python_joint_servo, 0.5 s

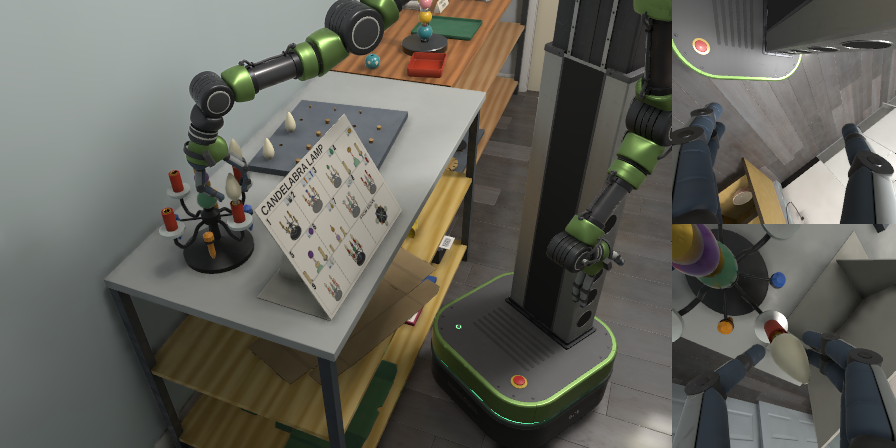R joints 2 59 28 -5 -65 -167, 768 -250 1017, -28 7 -96, -93 23 29, 41, tips 0 -29 145, 12 28 146, -12 28 147. L joints 1 -26 71 -1 -109 -1, 20 222 665, -39 0 -92, -92 0 39, 126, tips 0 75 145, 12 -74 147, -12 -74 147. Torso joints 721. Base. Camera 1131 872 1810, -38 -68 -62, -84 53 -7
right.servo_j([0.042, 1.037, 0.492, -0.085, -1.129, -2.917])
right.gripper.move(0.041)
right.move_thumb(0.000, -0.029, 0.145)
right.move_index(0.012, 0.028, 0.146)
right.move_middle(-0.012, 0.028, 0.147)
left.servo_j([0.018, -0.446, 1.244, -0.015, -1.897, -0.013])
left.gripper.move(0.126)
left.move_thumb(0.000, 0.075, 0.145)
left.move_index(0.012, -0.074, 0.147)
left.move_middle(-0.012, -0.074, 0.147)
torso.move(0.721)
base.move(0.000, 0.000, 0.000)

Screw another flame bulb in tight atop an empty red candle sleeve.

right.servo_j([0.039, 1.041, 0.484, -0.092, -1.134, -2.914])
right.gripper.move(0.035)
right.move_thumb(0.000, -0.025, 0.145)
right.move_index(0.012, 0.024, 0.146)
right.move_middle(-0.012, 0.023, 0.147)
